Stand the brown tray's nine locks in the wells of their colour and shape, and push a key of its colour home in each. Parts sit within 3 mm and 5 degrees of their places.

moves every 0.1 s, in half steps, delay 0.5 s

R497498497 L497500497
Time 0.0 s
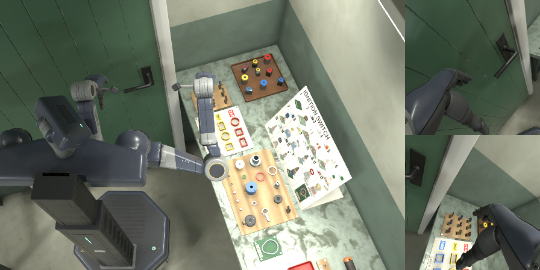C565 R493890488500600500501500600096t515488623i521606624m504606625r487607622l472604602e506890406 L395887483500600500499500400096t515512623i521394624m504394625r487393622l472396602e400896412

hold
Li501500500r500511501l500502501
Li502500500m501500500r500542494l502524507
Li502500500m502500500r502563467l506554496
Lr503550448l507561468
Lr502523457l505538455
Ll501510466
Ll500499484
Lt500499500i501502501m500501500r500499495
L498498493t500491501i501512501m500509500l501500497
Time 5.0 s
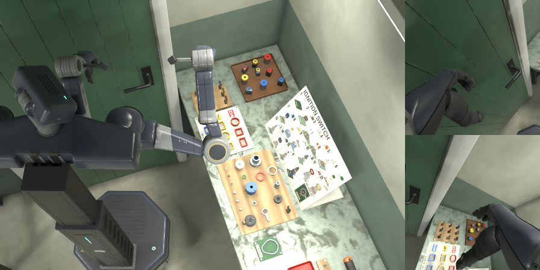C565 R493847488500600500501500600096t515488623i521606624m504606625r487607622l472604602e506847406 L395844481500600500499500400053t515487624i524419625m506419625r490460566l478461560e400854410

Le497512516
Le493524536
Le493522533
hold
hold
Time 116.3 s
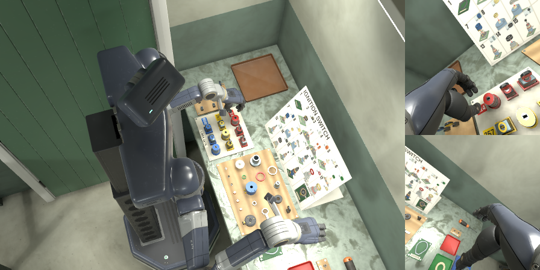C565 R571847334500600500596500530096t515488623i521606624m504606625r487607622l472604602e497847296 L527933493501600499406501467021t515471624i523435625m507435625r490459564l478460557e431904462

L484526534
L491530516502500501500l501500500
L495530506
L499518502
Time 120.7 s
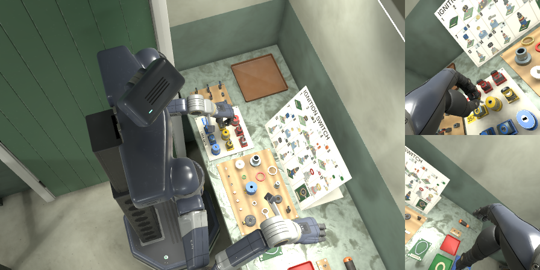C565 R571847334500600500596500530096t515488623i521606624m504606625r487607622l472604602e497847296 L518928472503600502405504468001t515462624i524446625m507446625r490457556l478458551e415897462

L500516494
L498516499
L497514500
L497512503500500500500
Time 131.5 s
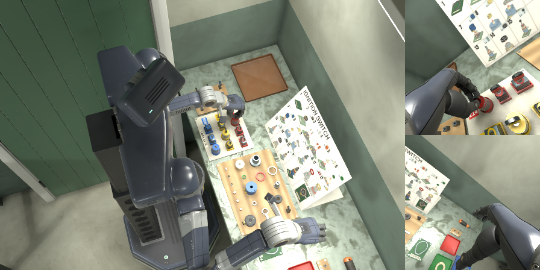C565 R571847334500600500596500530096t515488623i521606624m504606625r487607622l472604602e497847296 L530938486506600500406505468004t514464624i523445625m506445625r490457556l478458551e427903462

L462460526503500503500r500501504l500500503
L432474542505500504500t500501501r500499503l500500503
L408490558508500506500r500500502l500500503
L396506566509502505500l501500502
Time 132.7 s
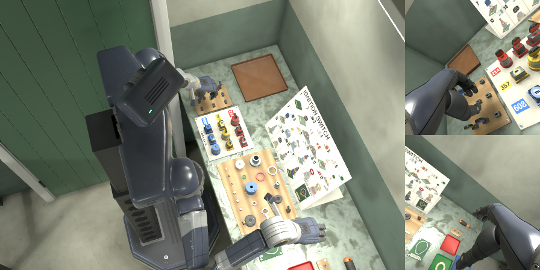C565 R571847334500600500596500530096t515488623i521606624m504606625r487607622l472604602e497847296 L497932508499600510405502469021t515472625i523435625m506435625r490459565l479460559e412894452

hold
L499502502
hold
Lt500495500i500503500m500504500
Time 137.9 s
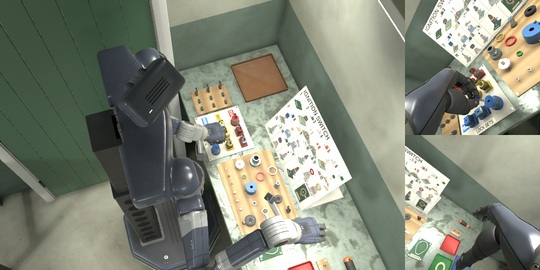C565 R571847334500600500596500530096t515488623i521606624m504606625r487607622l472604602e497847296 L508931451500598519403505475001t515460624i524443625m507444625r490457556l478458551e416898475

hold
hold
hold
L499510502
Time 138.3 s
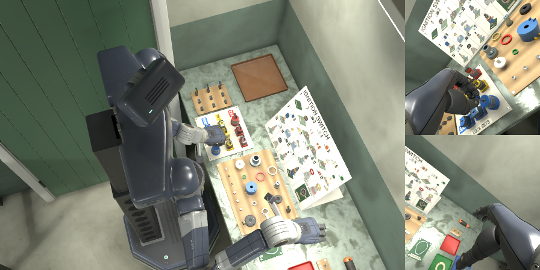C565 R571847334500600500596500530096t515488623i521606624m504606625r487607622l472604602e497847296 L507934450500598520403505476001t515460624i524443625m507444625r490457556l478458551e415897475

L499518502
L497520500
L497518500
L499516502
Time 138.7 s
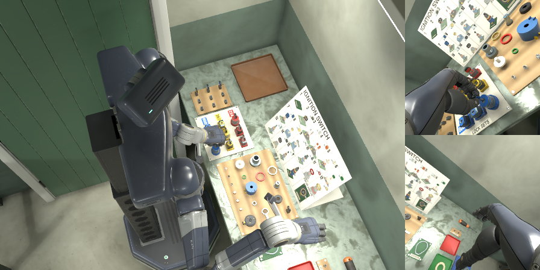C565 R571847334500600500596500530096t515488623i521606624m504606625r487607622l472604602e497847296 L507935450500598520403505476001t515460624i524443625m507444625r490457556l478458551e415897475

L499512502
L496504502
L496500502
L499500502
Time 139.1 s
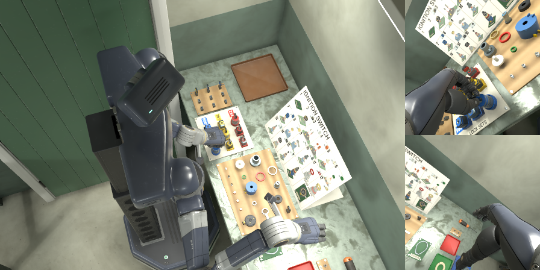C565 R571847334500600500596500530096t515488623i521606624m504606625r487607622l472604602e497847296 L507938450500598520403505476001t515460624i524443625m507444625r490457556l478458551e415897475

L499500502
hold
hold
L497502500500504500500
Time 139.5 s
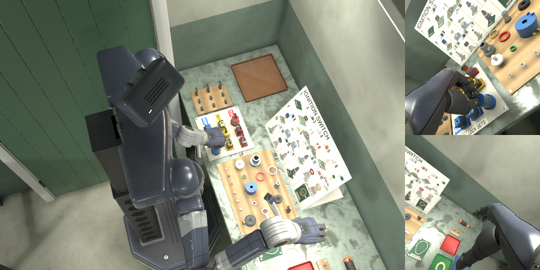C565 R571847334500600500596500530096t515488623i521606624m504606625r487607622l472604602e497847296 L507939450500598520403505476001t515460624i524443625m507444625r490457556l478458551e414897475

L499502502500510500500
L497502503
hold
hold
L497500500t501491497i499505498m499504498
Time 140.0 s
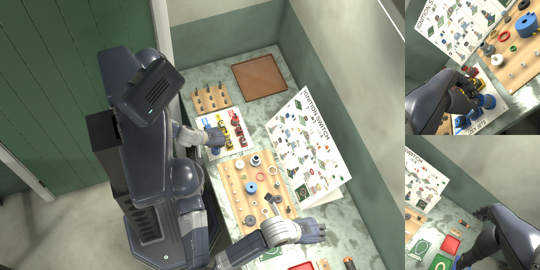C565 R571847334500600500596500530096t515488623i521606624m504606625r487607622l472604602e497847296 L508939450500598520403505476001t515460624i524443625m507444625r490457556l478458551e415897475

Lt500497499i500502499m500501499
Lt500501500i500499500m500499500
Lt500502500i500498500m500498500
L497496503t500503500i500497500m500497500
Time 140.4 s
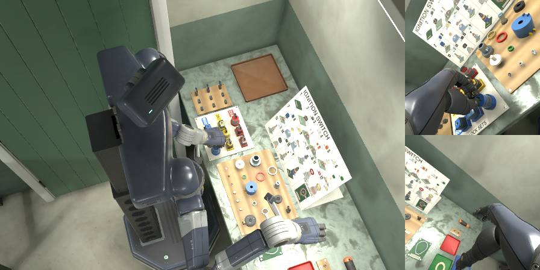C565 R571847334500600500596500530096t515488623i521606624m504606625r487607622l472604602e497847296 L508939450501598520402505481001t515460624i524443625m507444625r490457556l478458551e413896476

L497492503t500504500i500496500m500496500
L499480502t500509500i500493500m500493500r500502504l500501502
L499468502i500495500r500501503l501502506
L505458510r500502507
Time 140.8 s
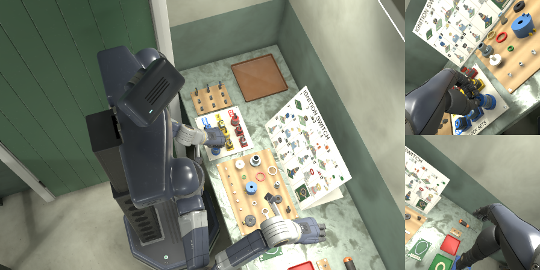C565 R571847334500600500596500530096t515488623i521606624m504606625r487607622l472604602e497847296 L508939450501598520402505481004t515461625i524442625m506443625r490457556l478458551e414896476

L510454525r500501504l500501502
L509456557503498500500r500500504l500500502
L501462588504496501500r500500502
L490476604505496504500r500500502
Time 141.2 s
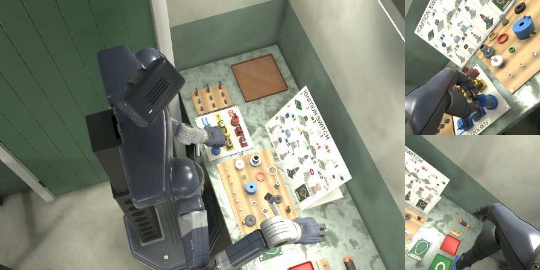C565 R571847334500600500596500530096t515488623i521606624m504606625r487607622l472604602e497847296 L508936450501598520402505481016t515468625i524436625m506437625r490458558l478459553e414896476

L479492614505496504500r500500502l500500502
L472504616506496502500r500500502e455468488
L468510615506496502500r500501501e461470490
L466516613506494502500e468474491
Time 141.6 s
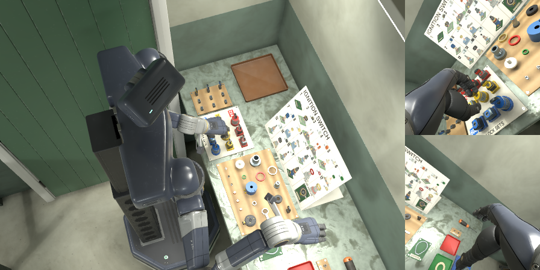C565 R571847334500600500596500530096t515488623i521606624m504606625r487607622l472604602e497847296 L509926459500598521402505480021t515471625i524435625m506435625r490459563l478461557e414897475

L462522612506494502500l501500500e474478494
L459528610506496502500e476480500
L454532606506496502500e478480507
L451536595506494502500e477478512
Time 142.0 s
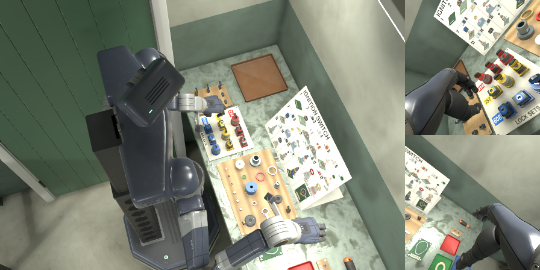C565 R571847334500600500596500530096t515488623i521606624m504606625r487607622l472604602e497847296 L505925484497597524403502477021t515471625i524435625m506435625r490459566l478461559e405891471

L450540581506494502500
L456542552506496502500
L468540522506496502500
L482538506
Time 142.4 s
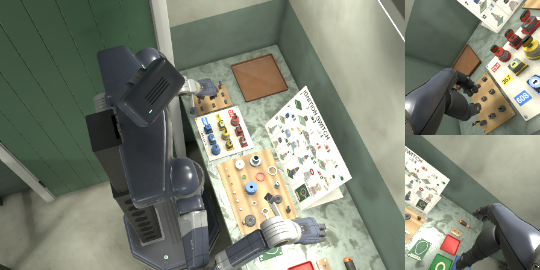C565 R571847334500600500596500530096t515488623i521606624m504606625r487607622l472604602e497847296 L497930508494596527404501474021t515471625i524435625m506435625r490460566l479461559e399886470

L494534500502498501500
L500520500
L500506500
hold
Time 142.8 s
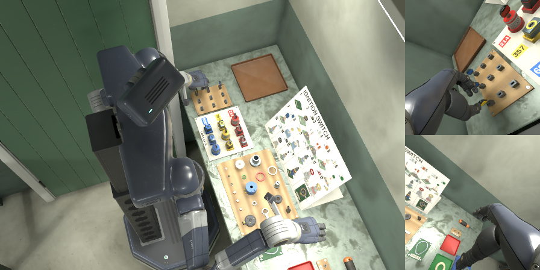C565 R571847334500600500596500530096t515488623i521606624m504606625r487607622l472604602e497847296 L487939523491595531404500470021t515471625i524435625m506435625r490460566l479461559e395882472

hold
Lt500494500i500505500m500505500
L499498502503500500500
Li500505500m500505500
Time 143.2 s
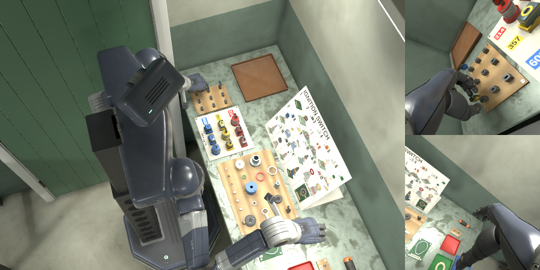C565 R571847334500600500596500530096t515488623i521606624m504606625r487607622l472604602e497847296 L486945523490594532405500469021t515471625i524435625m506435625r490460566l479461559e396882470

L500500500t500495500i500505500m500505500
Lt500495500i500505500m500505500
Lt500495500i500505500m500505500
Lt500495500i500505500m500505500
Lt500497499i499501500m500501500
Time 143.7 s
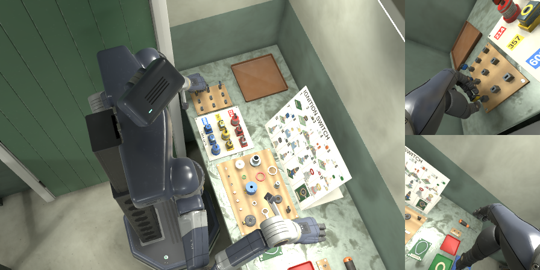C565 R571847334500600500596500530096t515488623i521606624m504606625r487607622l472604602e497847296 L486945523490594533405500469011t515466625i524440625m506440625r490460566l479461559e396883469

Lt500493497i499502498m500502498r500500499l500500499
Lt501488495i498504497m499503497r500500497l500500497
Lt501488495i499506497m499505497
Lt501489496i499506498r500500497l501500497
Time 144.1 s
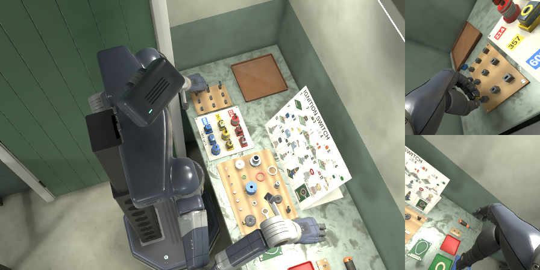C565 R571847334500600500596500530096t515488623i521606624m504606625r487607622l472604602e497847296 L486945523490594533405500469003t515463625i524444626m506444626r490460566l479461559e396883469

Lr500500497
L499498502l501499498
L499486502r500500497l500500498
L499472502
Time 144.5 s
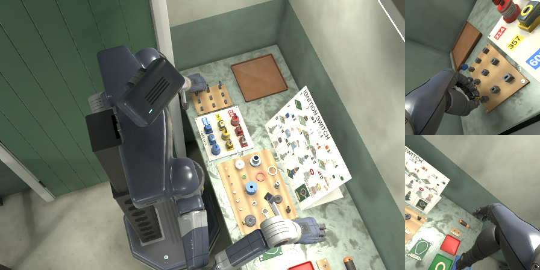C565 R571847334500600500596500530096t515488623i521606624m504606625r487607622l472604602e497847296 L486945523490594533405500469002t515461624i524444625m506444625r490460564l479461558e396883469

L508466499r500499497l500500498
L522466495
L544468477
L559472456500498497500r499499499l500499499
L570476434e548542493
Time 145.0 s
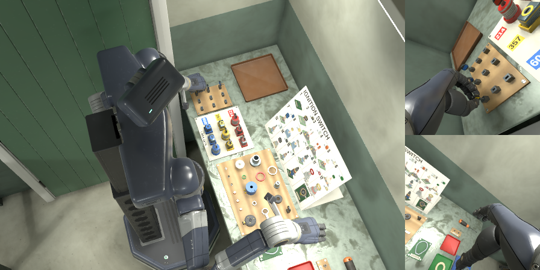C565 R571847334500600500596500530096t515488623i521606624m504606625r487607622l472604602e497847296 L486944523490594533405500469001t515461624i524445625m506444625r490460560l479460554e396882469

L572480419501500498500
L568484411t501490497r500499499l500499499
L561486407500500497500
L548490413
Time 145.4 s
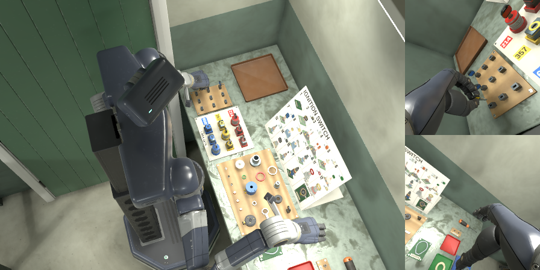C565 R571847334500600500596500530096t515488623i521606624m504606625r487607622l472604602e497847296 L491936521490594533405500469001t515461624i524445625m506444625r491459558l479460553e399886470

L535496422500500497500
L514502441
L498504462
L494502482
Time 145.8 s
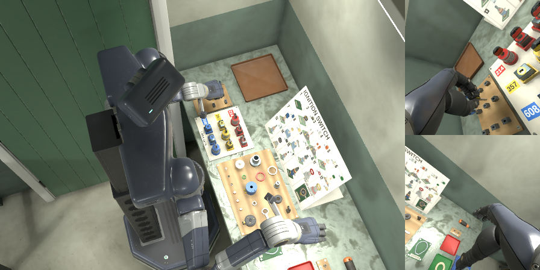C565 R571847334500600500596500530096t515488623i521606624m504606625r487607622l472604602e497847296 L507932504491594534405502469001t515461624i524445625m506444625r490458557l478459552e410894469

hold
hold
L497500503
hold
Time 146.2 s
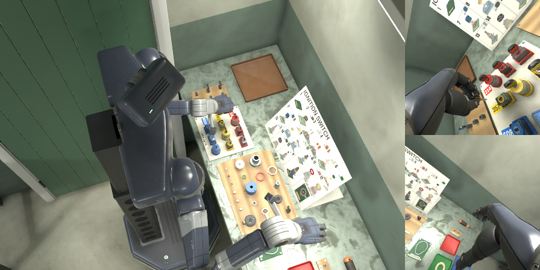C565 R571847334500600500596500530096t515488623i521606624m504606625r487607622l472604602e497847296 L515931487492594534405504468001t515461624i524445625m506445625r490458556l478458551e418899472

hold
L497504495501500498500
L496510486
L496514483
L498516487502502501500
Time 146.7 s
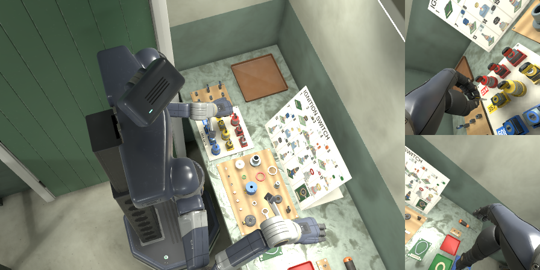C565 R571847334500600500596500530096t515488623i521606624m504606625r487607622l472604602e497847296 L515931484492594534405504468001t515461624i524445625m506445625r490458556l478458551e418899472

L498518493
L498516499
L497514503
L497512503
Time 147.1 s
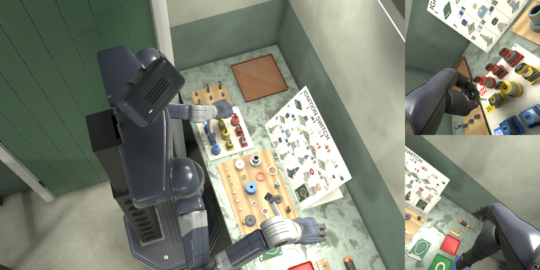C565 R571847334500600500596500530096t515488623i521606624m504606625r487607622l472604602e497847296 L515932482493594534405505469001t515461624i524445625m506445625r490458556l478458551e417898472

hold
L497502500
hold
hold
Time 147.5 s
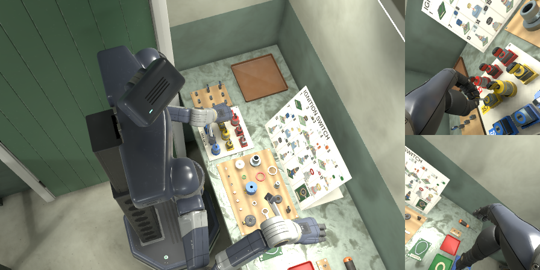C565 R571847334500600500596500530096t515488623i521606624m504606625r487607622l472604602e497847296 L515936481493593535405504469001t515461624i524445625m506445625r490458556l478458551e417898473

L499510502
L499518502
L497520503
L496520502
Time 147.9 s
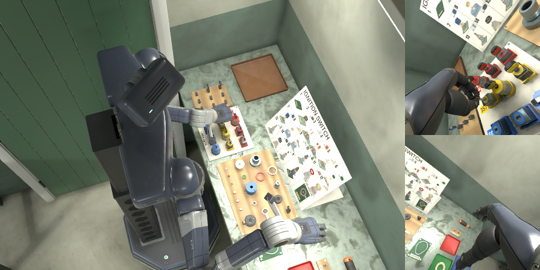C565 R571847334500600500596500530096t515488623i521606624m504606625r487607622l472604602e497847296 L515937481493593535405504469001t515461624i524445625m506445625r490458556l478458551e417898473

L496516502
L497510503
L497506503
L497500503
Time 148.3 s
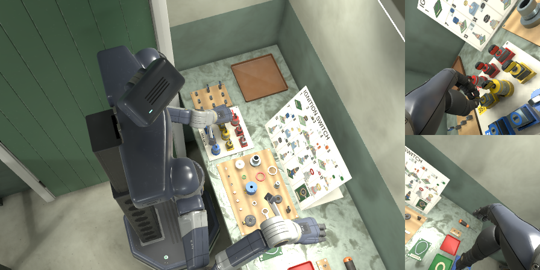C565 R571847334500600500596500530096t515488623i521606624m504606625r487607622l472604602e497847296 L515940481493593535405504469001t515461624i524445625m506445625r490458556l478458551e417898473

hold
L497500503
hold
hold
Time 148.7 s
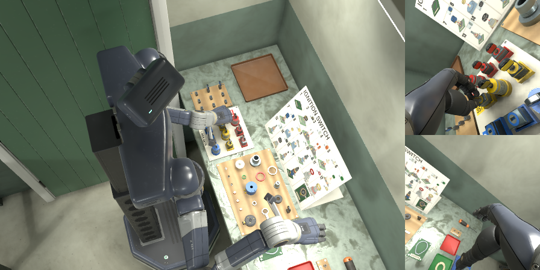C565 R571847334500600500596500530096t515488623i521606624m504606625r487607622l472604602e497847296 L515942481493593535405505469001t514461624i524445625m506445625r490458556l478458551e417898473

L497498500t501495498i499503499m500503499
Lt499500500i500501500m500501500
L499498502t500501500i500498500m500498500
Lt500502500i500497500m500497500
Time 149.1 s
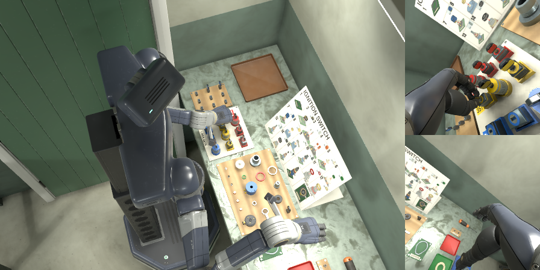C565 R571847334500600500596500530096t515488623i521606624m504606625r487607622l472604602e497847296 L515941481493593535405504469001t514461624i524445625m506445625r490458556l478458551e417898473

L497496503t500503500i500496500m500496500
L497490503t500508500i500493500m500493500r500501502l500501501
L497478500i500494500r500503503l500500503
L499466502t501505500r500501506l500501504
